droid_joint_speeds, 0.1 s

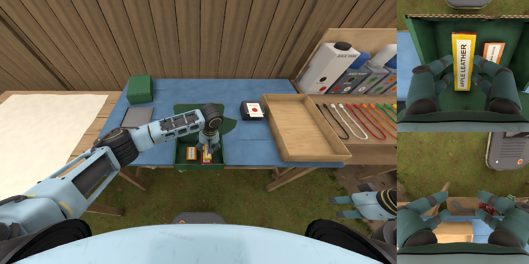R joints 64 136 -97 135 85 -59 -90, 171 -481 940, 0 0 -100, 0 100 0, 44, tips 19 -30 114, 19 30 115, -19 31 115, -19 -31 114. L joints 59 5 -77 80 58 -94 -19, 434 -45 888, -1 1 -100, -1 100 1, 30, tips 19 23 130, 19 -23 131, -19 -23 130, -19 23 131. Torso joints 757. Base. Head 0 54. Camera 125 -3 1447, 58 0 -81, 0 -100 0

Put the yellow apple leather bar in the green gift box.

[0.00, 0.00, 0.00, -0.01, 0.00, 0.00, -0.01, 0.60, 0.000, 0.000, 0.000, 0.000, 0.000, 0.000, 0.000, 0.000, 0.000, 0.000, 0.000, 0.000, -0.13, -0.05, -0.09, -0.21, -0.11, 0.21, -0.08, 0.86, 0.000, 0.000, 0.000, 0.000, 0.000, 0.000, 0.000, 0.000, 0.000, 0.000, 0.000, 0.000, 0.000, 0.000, 0.000, 0.00, 0.00, 0.00]
